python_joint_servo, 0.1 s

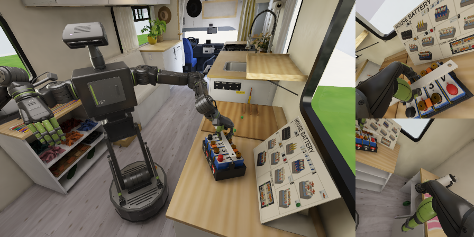R joints 86 62 -46 129 -91 95 -139, 380 -211 382, 0 -1 -100, 92 39 0, 96, tips 15 -12 123, 21 106 124, 4 106 125, -13 107 122, -28 104 102. L joints 75 59 -76 88 46 -97 98, 527 458 178, 0 0 -100, -29 -96 0, 19, tips 15 -30 124, 24 -63 125, 6 -64 125, -10 -42 56, -22 -42 51. Torso joints 455. Base. Camera 996 12 726, -76 33 -56, 43 90 -7
right.servo_j([1.503, 1.090, -0.805, 2.251, -1.596, 1.666, -2.427])
right.gripper.move(0.096)
right.move_thumb(0.015, -0.012, 0.123)
right.move_index(0.021, 0.106, 0.124)
right.move_middle(0.004, 0.106, 0.125)
right.move_ring(-0.013, 0.107, 0.122)
right.move_little(-0.028, 0.104, 0.102)
left.servo_j([1.308, 1.037, -1.323, 1.542, 0.799, -1.698, 1.712])
left.gripper.move(0.019)
left.move_thumb(0.015, -0.030, 0.124)
left.move_index(0.024, -0.063, 0.125)
left.move_middle(0.006, -0.064, 0.125)
left.move_ring(-0.010, -0.042, 0.056)
left.move_little(-0.022, -0.042, 0.051)
torso.move(0.455)
base.move(0.000, 0.000, 0.000)

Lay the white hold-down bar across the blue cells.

left.gripper.move(0.004)
left.move_thumb(0.019, -0.052, 0.117)
left.move_index(0.022, -0.051, 0.121)
left.move_middle(0.006, -0.055, 0.121)
left.move_little(-0.021, -0.041, 0.052)
